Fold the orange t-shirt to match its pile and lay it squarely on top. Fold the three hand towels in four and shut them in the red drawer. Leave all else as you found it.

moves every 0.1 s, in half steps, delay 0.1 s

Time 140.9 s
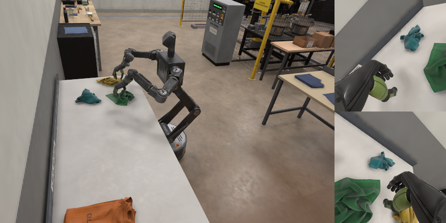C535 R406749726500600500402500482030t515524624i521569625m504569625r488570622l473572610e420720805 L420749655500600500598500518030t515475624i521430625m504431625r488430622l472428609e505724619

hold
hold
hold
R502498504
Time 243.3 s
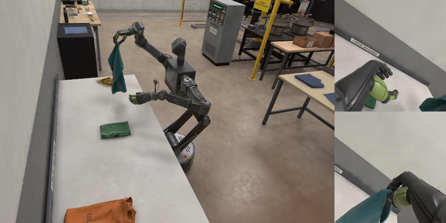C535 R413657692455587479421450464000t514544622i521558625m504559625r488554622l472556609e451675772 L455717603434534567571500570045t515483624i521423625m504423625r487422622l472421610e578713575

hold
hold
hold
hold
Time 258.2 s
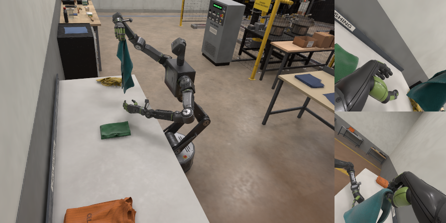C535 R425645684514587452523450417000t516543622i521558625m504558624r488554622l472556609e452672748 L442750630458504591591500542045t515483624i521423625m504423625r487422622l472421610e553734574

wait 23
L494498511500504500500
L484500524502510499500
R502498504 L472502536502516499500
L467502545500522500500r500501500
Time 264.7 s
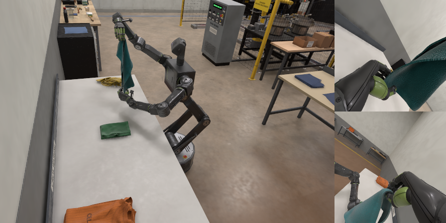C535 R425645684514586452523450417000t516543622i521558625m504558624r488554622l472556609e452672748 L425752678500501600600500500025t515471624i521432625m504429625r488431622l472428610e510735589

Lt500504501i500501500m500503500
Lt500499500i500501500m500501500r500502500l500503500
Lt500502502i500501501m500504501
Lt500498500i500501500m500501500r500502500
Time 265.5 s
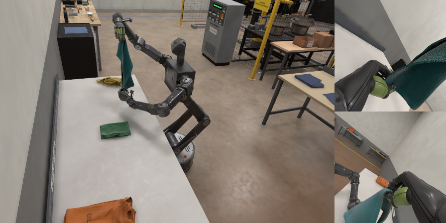C535 R425645684514586452523450417000t516543622i521558625m504558624r488554622l472556609e452672748 L425752678500501600600500500011t516463623i521439624m504435625r488436622l472434610e510735589

Lt500494498i500503499m500502499r500504500l500504500
Lt499503502i500501501m500503501r500502500l500502500
Lm500504501
Lm500504501
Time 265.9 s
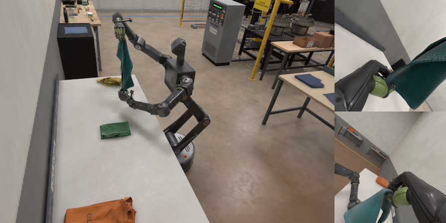C535 R425645684514586452523450417000t516543622i521558625m504558624r488554622l472556609e452672748 L425752678500501600600500500008t515462623i521440624m504437625r488440622l472438610e510735589

Lt501495498i500503499m500501499r500504500l500504500
Lt500499500i500501500m500501500r500505500l500505500
Lt501495498i500502499m500502499r500505500l501505499
Lt501489497i500505499m500504499
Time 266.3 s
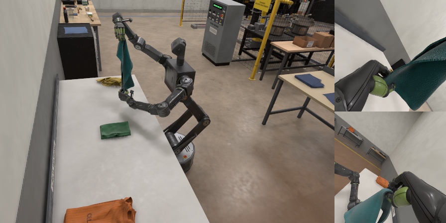C535 R425645684514586452523450417000t516543622i521558625m504558624r488554622l472556609e452672748 L425752678500501600600500500006t515462623i521442625m504440625r488443622l472441610e510735589

Lt502481493i500509497m500506498
Lt502483493i500509497
Lt502482492i499510496m500505498r500501500
Ll500501500
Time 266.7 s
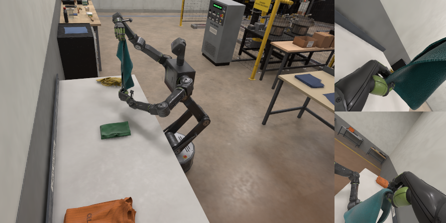C535 R425645684514586452523450417000t516543622i521558625m504558624r488554622l472556609e452672748 L425752678500501600600500500001t516459623i521443625m504443625r488446622l473444609e510735589

hold
Li500511496
hold
Lm500505498r500501500
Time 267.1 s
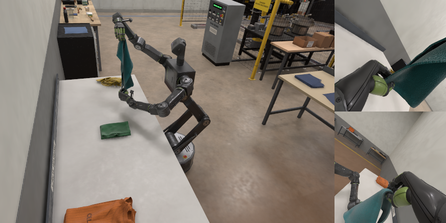C535 R425645684514586452523450417000t516543622i521558625m504558624r488554622l472556609e452672748 L425752678500501600600500500001t515459623i520443625m504443625r488447622l473445609e510735589

hold
hold
hold
hold
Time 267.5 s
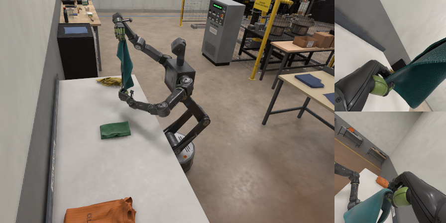C535 R425645684514586452523450417000t516543622i521558625m504558624r488554622l472556609e452672748 L425752678500501600600500500001t515459623i521443625m504443624r488447622l473445609e510735589

hold
Le494484501
Le489470500
Le486464502
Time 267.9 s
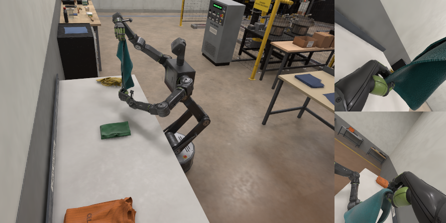C535 R425645684514586452523450417000t516543622i521558625m504558624r488554622l472556609e451672748 L425752678500501600600500500001t515459623i521443625m504443624r488448622l473445609e509733589

Le481464506
L502498499e483460505
Le480456509
Le474452516
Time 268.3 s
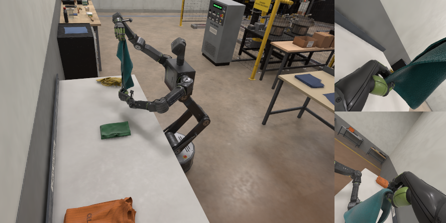C535 R425645684514586452523450417000t516543622i521558625m504558624r488554622l472556609e451672749 L425752678500501600600500500001t515459623i521443625m504443624r488448622l473445609e506726590

Le473450518
Le472450521
Le473448527
L502496499
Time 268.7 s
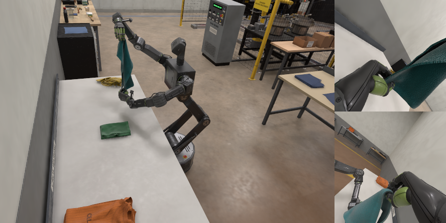C535 R425645684514586452523450417000t516543622i521558625m504558624r488554622l472556609e451672749 L425752678500501600600500500001t515459623i521443625m504443624r488448622l473445609e502715593

R502500505 L503496497
R501502508501502502500 L506494493498498501500
R499506512500506500500 L507490490495498502500
R495508518500508500500 L507486486492498501500e517494484
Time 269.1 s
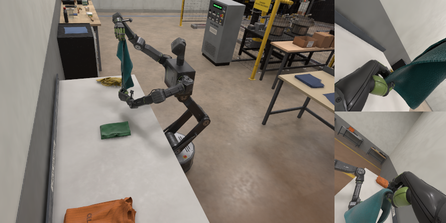C535 R424645685513587452523450416000t516543622i521558625m504558624r488554622l472556609e451673749 L426751677499501600600500501001t515459623i521443625m504443624r488448622l473445609e500711594

R493512523500510500500 L510482483490496502500e526498475
R492514527500512500500 L512480477488494503500e530494474
R491518530500514500500 L511476475486494504500e531490476
R489520533500516500500 L511472471485494505500e536486473
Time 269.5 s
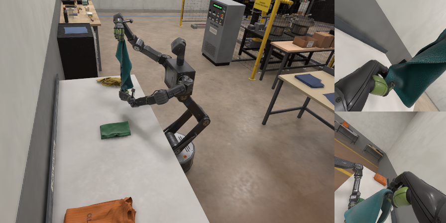C535 R422648689510587451516450415000t516543622i521558625m504558624r488554622l472556609e448678756 L427749673496508600600502504001t515459623i521443625m504443624r488448622l473445609e506709589

R486524539500516500500 L513466470483492505500e539476474
R486524539500518500500 L514462468481492506500
R485530540500522500500 L515460465478492505500
R485534540500522500500 L515456465478490505500
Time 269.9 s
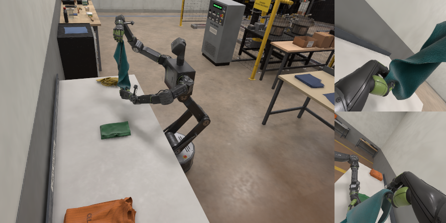C535 R418653697504587450506450413000t516543622i521558625m504558624r488554622l472556609e445686766 L429743666490521597599506509001t516459623i521443625m504443625r488448622l473445609e514704584

R486536537500524500500 L514452468476490506500
R486540532500524500500e506538559 L514446468475490507500
R489542529500524500500 L515442469475488507500
R490546526502522499500 L513440470474486505500
